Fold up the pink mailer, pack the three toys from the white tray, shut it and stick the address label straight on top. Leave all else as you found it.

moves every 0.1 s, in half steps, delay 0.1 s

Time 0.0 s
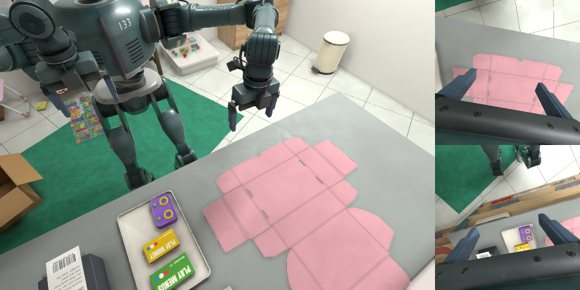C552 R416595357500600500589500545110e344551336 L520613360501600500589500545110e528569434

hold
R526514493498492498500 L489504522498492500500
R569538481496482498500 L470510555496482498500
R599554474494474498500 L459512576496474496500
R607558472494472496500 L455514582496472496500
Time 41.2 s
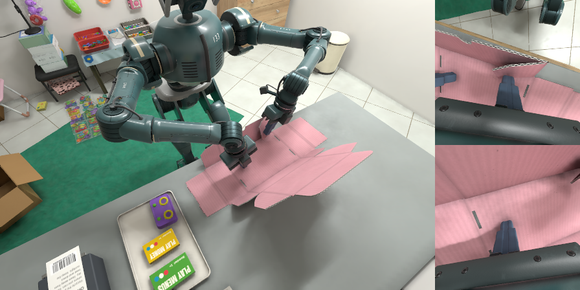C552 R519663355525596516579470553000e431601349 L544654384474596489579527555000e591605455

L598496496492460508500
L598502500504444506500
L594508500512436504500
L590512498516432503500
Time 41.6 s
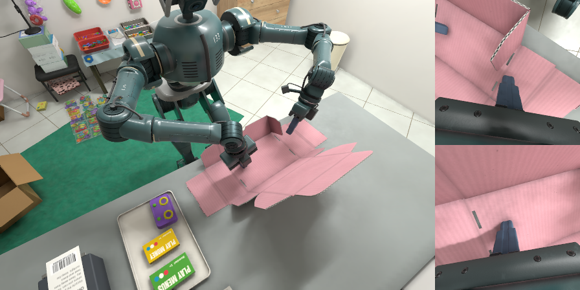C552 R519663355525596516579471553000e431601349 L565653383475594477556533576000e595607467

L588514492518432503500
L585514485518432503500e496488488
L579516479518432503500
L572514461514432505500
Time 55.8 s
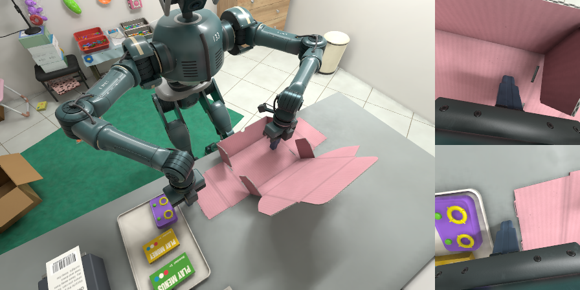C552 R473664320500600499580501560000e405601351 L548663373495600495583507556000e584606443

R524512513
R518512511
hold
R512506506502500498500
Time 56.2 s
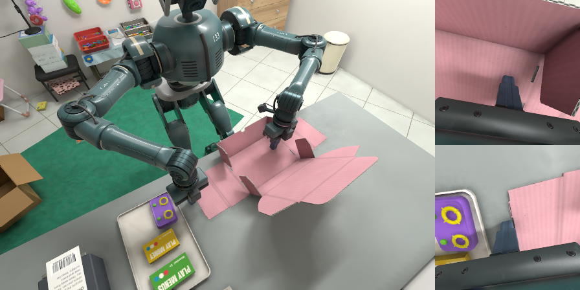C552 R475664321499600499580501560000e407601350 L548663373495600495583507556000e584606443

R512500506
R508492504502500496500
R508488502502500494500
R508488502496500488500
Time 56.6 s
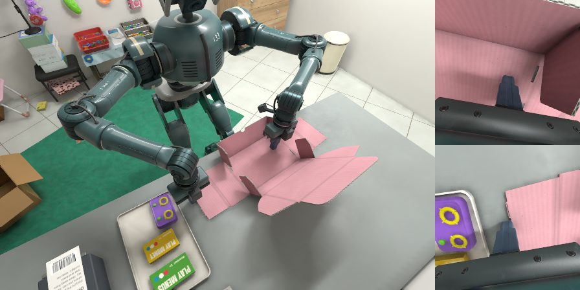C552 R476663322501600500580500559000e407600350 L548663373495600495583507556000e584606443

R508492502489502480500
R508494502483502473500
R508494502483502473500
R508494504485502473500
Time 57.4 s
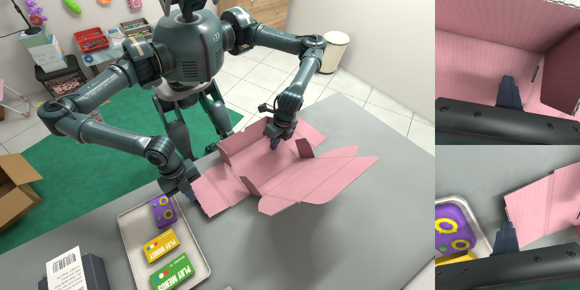C552 R477660322529594482581485556000e389603356 L548663373495600495583507556000e584606443

R512492508517508469500
R512492506517510469500
R512492506517510471500
R510496504511506480500
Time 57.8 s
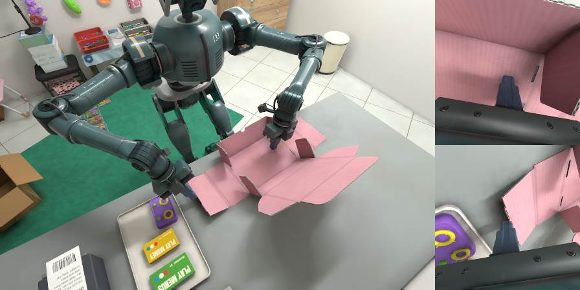C552 R478658323551586490579459546000e383606360 L548663374495600495583507556000e584606443

R508500504
hold
hold
R524482507502500492500
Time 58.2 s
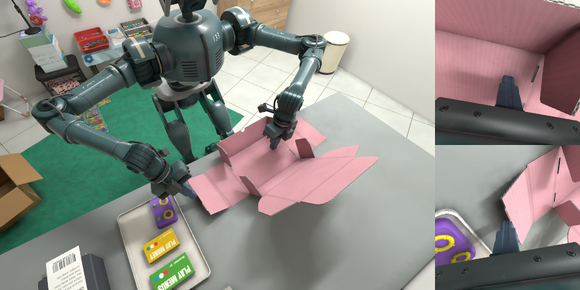C552 R478657323555583491577453544000e380607362 L548663374495600495583507556000e584606443

R540460512503502486500e510490494
R547452518500502488500e512486492
R543456520496502494500e516484491
R541456522494502498500e520482489
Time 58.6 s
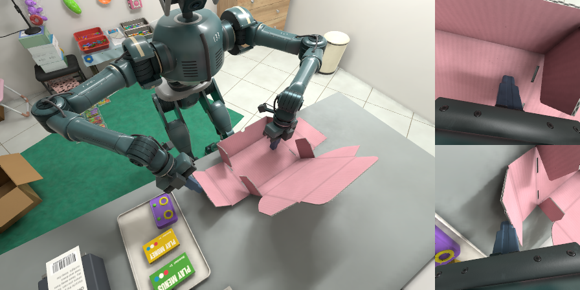C552 R484650326561579490574448542000e381606361 L548663374495600495583507556000e584606443

R541456524492500502500
R541462524490500506500
R543466526488500508500
R545468526488500510500
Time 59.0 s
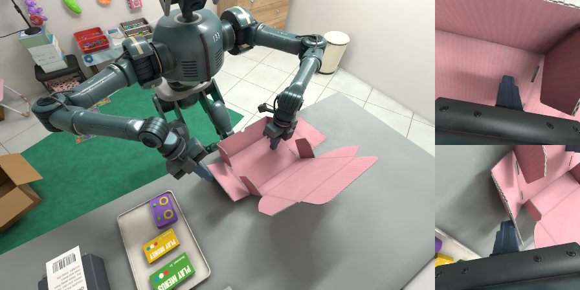C552 R492641331559579485576453545000e386602358 L548663374495600495583507556000e584606443

R545468526485500513500
R545474526483500515500
R547478528483498517500
R549484528481498517500e571458487
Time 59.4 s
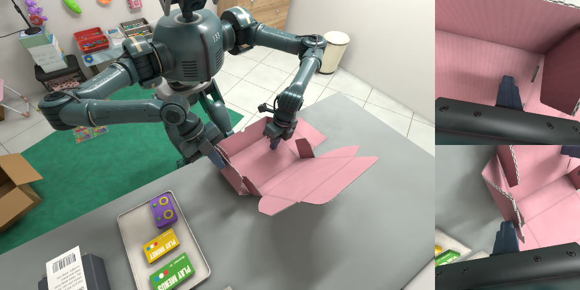C552 R501634337551583476580466550000e396596354 L548663374495600495583507556000e584606443

R545486526483498517500
R529492515490498512500
hold
hold
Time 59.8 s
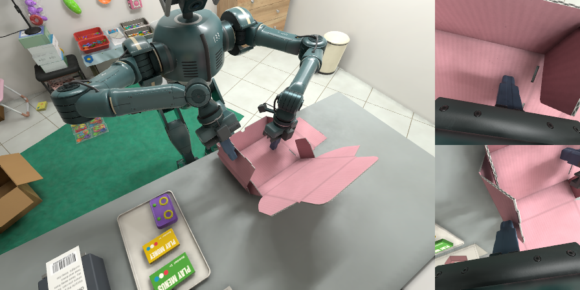C552 R508632341543585468582479554000e409588352 L548663374495600495583507556000e584606443

hold
R498504496500500502540
R496506494498500504540
R494506494498500504540
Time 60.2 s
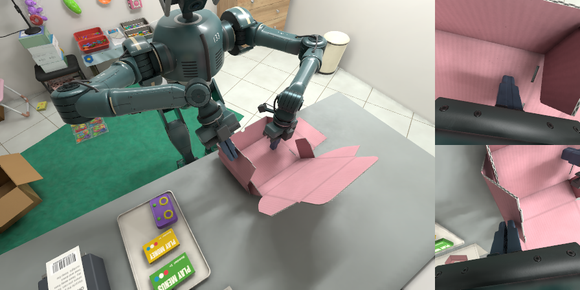C552 R508632341542585468582480554008e410588352 L548663374495600495583507556000e584606443

R494506494498500504540
R494506494498500504540
R494506494498500504540
R494506494498500504540
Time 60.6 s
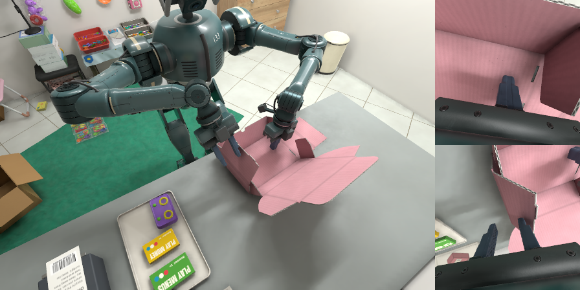C552 R506632340540585466582483555044e409588352 L548663374495600495583507556000e584606443

R498506494498500506532
R510508502496500508500
R522512511494500510500
R527516515494500510500
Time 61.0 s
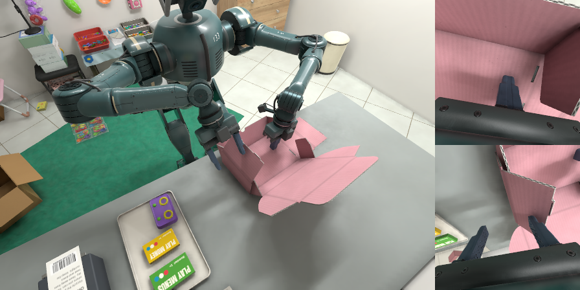C552 R507633340536586464583488555079e411588352 L548663374495600495583507556000e584606443

R527520515494500512500
R524524513494500512500
R516524509494500510500
R494504492502500500500
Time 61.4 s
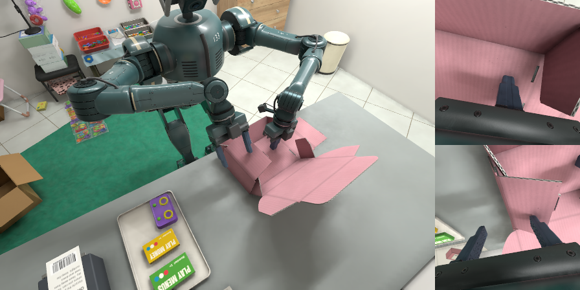C552 R512637344530586459583497555080e421586351 L548663374495600495583507556000e584606443

R471482477510500488500
R453478466513500482500
R447490462511500484500
R446504460508500488500
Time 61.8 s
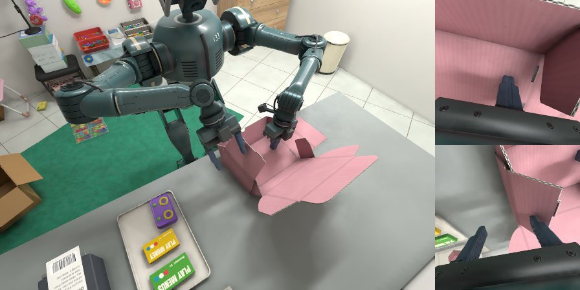C552 R505634339537586464583487555080e412588352 L548663374495600495583507556000e584606443

R442510458508500490500e423526515
R442512460506500490500e429524519
R447512462506500492500e437522520
R469510475504500494500
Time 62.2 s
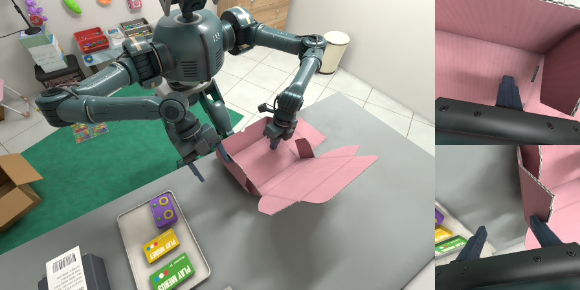C552 R493635331544584469581478554080e396593355 L548663374495600495583507556000e584606443

hold
R500502498
hold
L498520502502500502540
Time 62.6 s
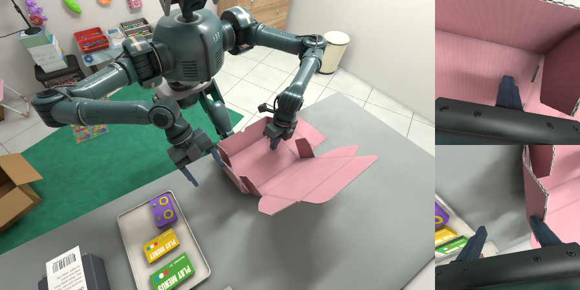C552 R490636329546584470581475554080e391595357 L548663374495600495583507556000e584606443

L500490500500500506540
L502456498496500510540
L504422496492500512540
L504410496494500512540
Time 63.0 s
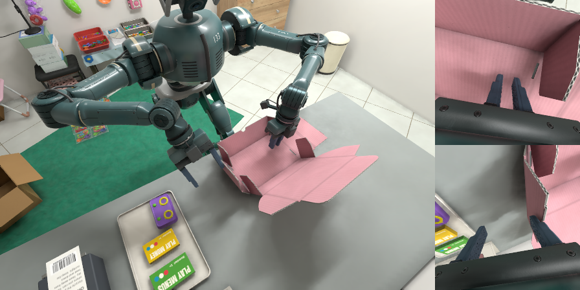C552 R490636329545584470581476554080e391596357 L548657373490599493582512555023e585605444

L504412494494500510540
L504418496495498514540
L502438504503480530540
L502460512514462547540e515504527
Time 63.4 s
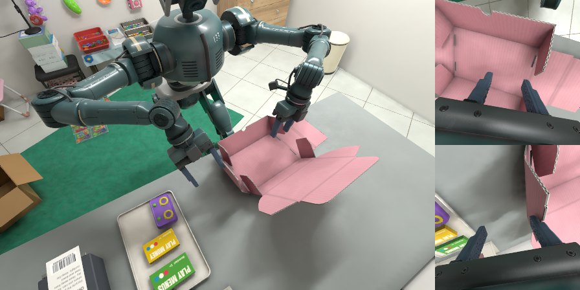C552 R490636329545584470581476554080e391595357 L549639373480597489580522556059e586599447

L499476514520454555540e517520527
L500480512520450559538e521532533
L502490510520452557500
L506496508520452557500
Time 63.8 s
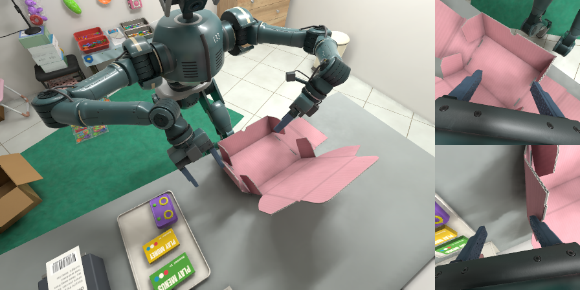C552 R490636329545584470581476554080e391596357 L549633376447584489543538582095e589602453

L508498506520452559500
L510496504518452557500
L512496500518452557500
L514496499518452557500
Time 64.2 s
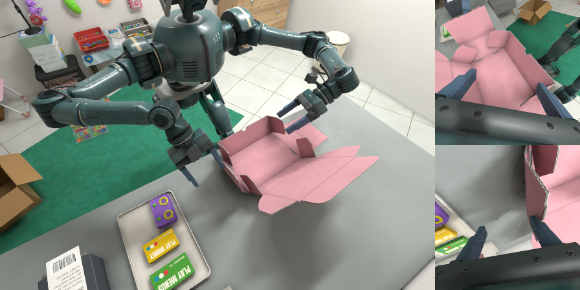C552 R490636329545584470581476554080e391596357 L551632377423558475495534594110e594612463

L520496499520452557500
L524498499518454557500
L526514501516460549500e504530556
L522530503513470537500
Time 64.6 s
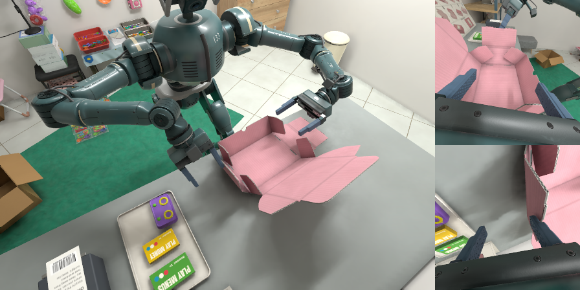C552 R490636329545584470581476554080e391596357 L555632376416529453454510588110e596621475

L514524503505484520500
hold
L500500500500500500500
L498502500
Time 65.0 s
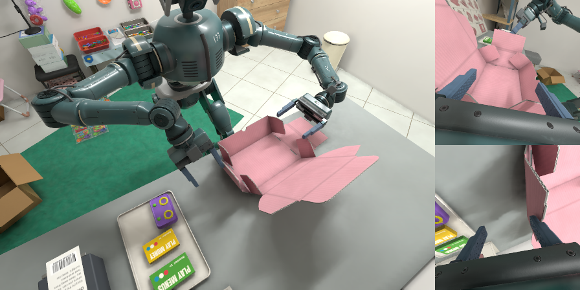C552 R490636329545584470581476554080e391595357 L557636377419520446444500583110e596625481

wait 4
L498498500
hold
L500500502
hold
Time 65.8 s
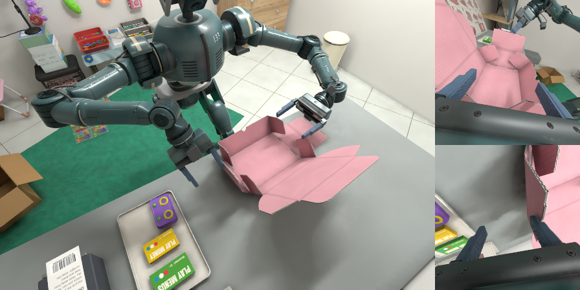C552 R490636329545584470581476554080e391595357 L557636377419521446445500583110e596625481

hold
L500510494
L500522490498498498500
L500528488
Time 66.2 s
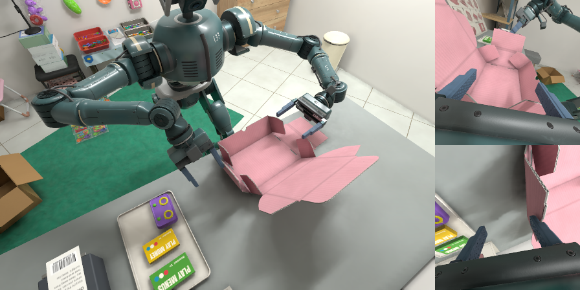C552 R490636329545584470581476554080e391595357 L557636377419521446445500583110e596625481

L500526490
L492520488
L485516485
L486518489
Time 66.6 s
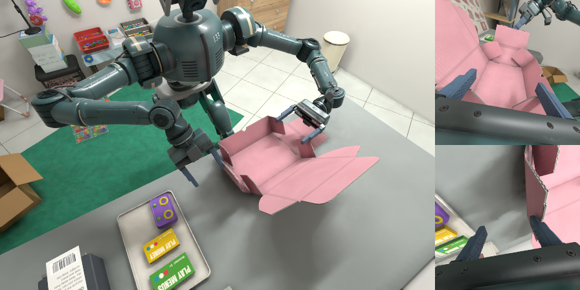C552 R490636329545584470581476554080e391595357 L557640374419520445444501583110e595627479

R502502500
hold
hold
L500522502504500500460
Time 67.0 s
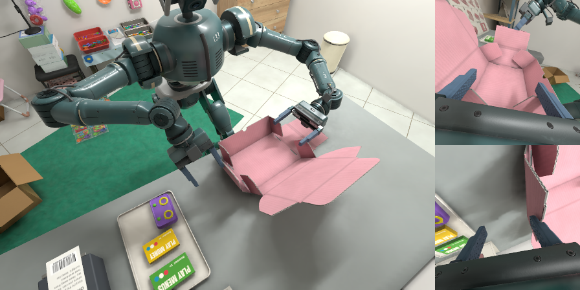C552 R490636329546584470581475554080e391595357 L555640373419520444444503583110e595628478

L500526502504500500460
L500532502504500500460
L500534502506500500460
L500534502506500500460
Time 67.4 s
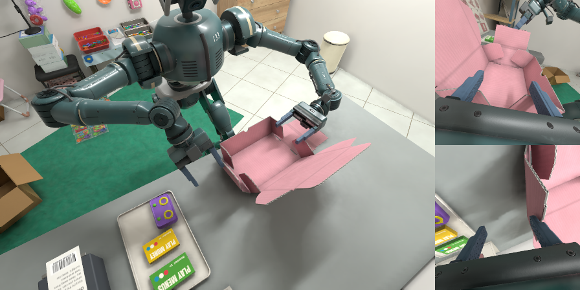C552 R490636329546584470581476554080e391595357 L555642373419520444443503582078e595628478

L500534502506500502460
L500534502506500502464
L500532502
L500530500
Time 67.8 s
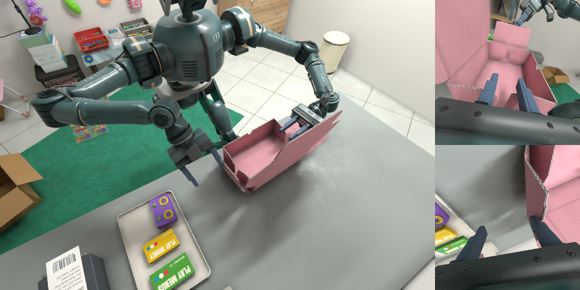C552 R490636329546584470581476554080e391595357 L555645374419520444443502582028e595630479

L500526500
L500528500
L500530500
L500530500
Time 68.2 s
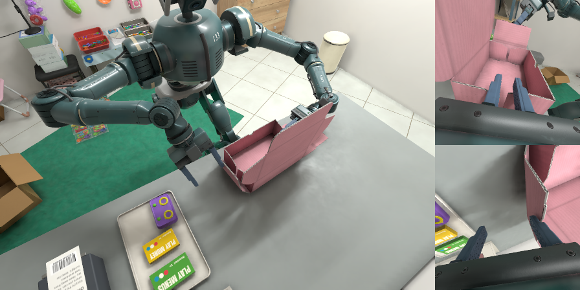C552 R490636329546584470581476554080e391595357 L554646374419519444443502582022e594630479

hold
L500528502506502498500
hold
hold
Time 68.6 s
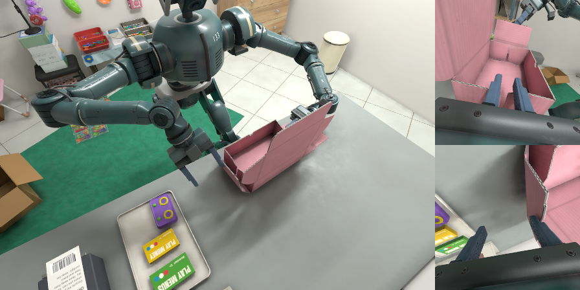C552 R490636329546584470581475554080e391595357 L554646373419519444443502582022e594631479

R518498507498500504500
R535496515496500506500
R543494520496498508500 L500526502
R543496518496498508500
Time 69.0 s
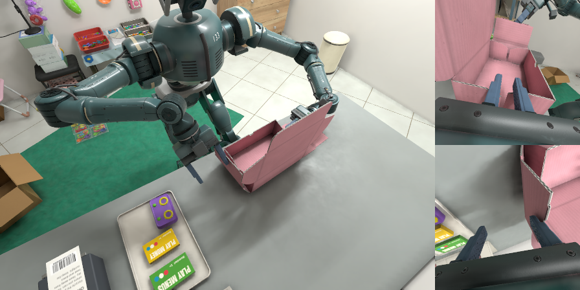C552 R495635332544584468581479554080e395594355 L555646373419519444443502582022e594631478

R543496518496500506500
R543494518496500506500
R541496518496500508500
R541500520494500510500e554478494
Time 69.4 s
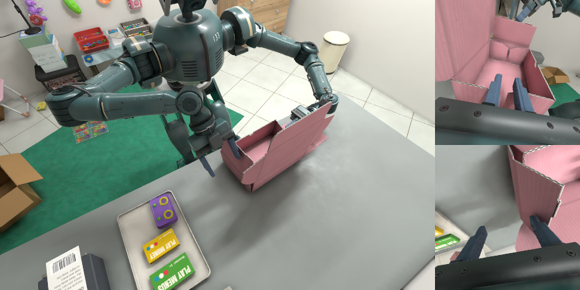C552 R503633336539585466582484555080e405591353 L554646373419519444443502582022e594631478

R539508522494500510500e554476498
R535514521492500512500
R531524519491498514500
R529532517492498512500
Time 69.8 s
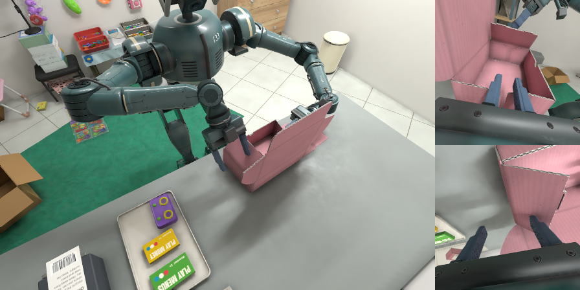C552 R510635340532586461583495556080e417586352 L554646373419519444443502582022e594631478

R523540515496500508500
R518544511
R510548504
R504550500
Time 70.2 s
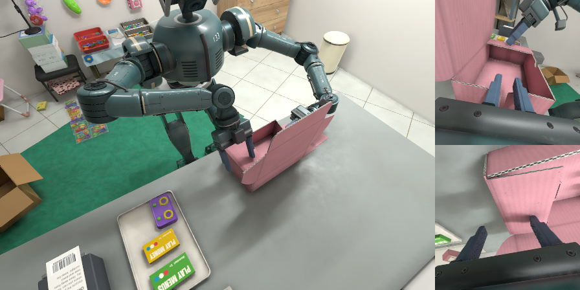C552 R515643343528586458583500556080e425587351 L554646373419519444443502582022e594631478

R496552496
R492550492
R488550490
R486548489
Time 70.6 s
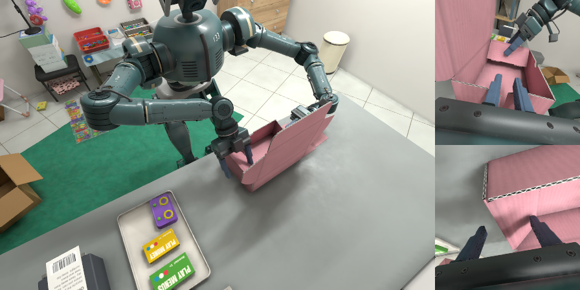C552 R514653342529586459583499556080e426591350 L554646373419519444443502582022e594631479

R490532492
hold
hold
hold
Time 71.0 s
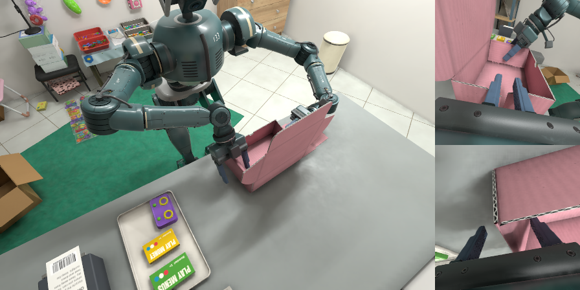C552 R512658342529586459583499556080e424595349 L554646373419519444443502582022e594631479

R502502498500500502460 L498526500
R502502498500500502460 L494526498
R502502498500500500460 L492526498
R502502498500500500460 L492526498
R502500498500500500460 L492528498
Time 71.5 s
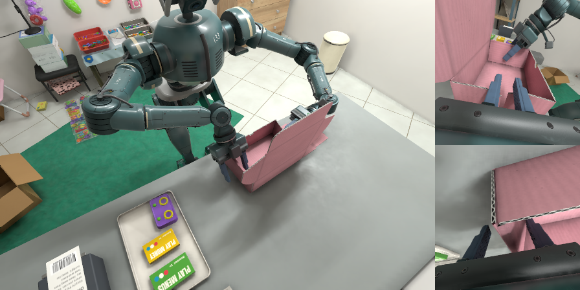C552 R512658342528587459583500556061e425595349 L554646373419519444443501582023e594631478

R500502496500500502460 L494526498
R498502494498502502460 L494526498
R496502492498502502466 L494526500
R496500492 L492526498
